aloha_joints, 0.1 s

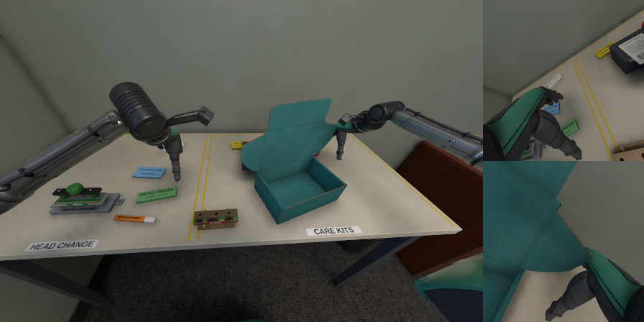R joints 64 80 -54 83 80 -55 7, 562 -516 926, 1 0 -100, 100 -7 1, 96, tips 15 -12 123, 21 106 124, 4 106 125, -13 107 122, -28 104 102. L joints 77 30 -61 110 42 -98 63, 529 46 983, 0 0 -100, -100 0 0, 96, tips 15 12 123, 21 -106 124, 4 -106 125, -13 -107 122, -28 -104 102. Torso joints 224. Base. Head -15 32. Camera 152 -25 1284, 73 -23 -64, -26 -96 4
[1.346, 0.521, -1.059, 1.913, 0.736, -1.714, 1.094, 1.00, 0.015, 0.012, 0.123, 0.021, -0.106, 0.124, 0.004, -0.106, 0.125, -0.013, -0.107, 0.122, -0.028, -0.104, 0.102, 1.125, 1.388, -0.937, 1.454, 1.388, -0.953, 0.119, 1.00, 0.015, -0.012, 0.123, 0.021, 0.106, 0.124, 0.004, 0.106, 0.125, -0.013, 0.107, 0.122, -0.028, 0.104, 0.102, 0.224, 0.000, 0.000, 0.000, -0.269, 0.555]

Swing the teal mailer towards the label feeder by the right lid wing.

[1.346, 0.520, -1.059, 1.913, 0.736, -1.714, 1.094, 1.00, 0.015, 0.012, 0.123, 0.021, -0.106, 0.124, 0.004, -0.106, 0.125, -0.013, -0.107, 0.122, -0.028, -0.104, 0.102, 1.125, 1.388, -0.937, 1.456, 1.387, -0.952, 0.121, 1.00, 0.015, -0.012, 0.123, 0.021, 0.106, 0.124, 0.004, 0.106, 0.125, -0.013, 0.107, 0.122, -0.028, 0.104, 0.102, 0.224, 0.005, 0.006, 0.009, -0.270, 0.555]
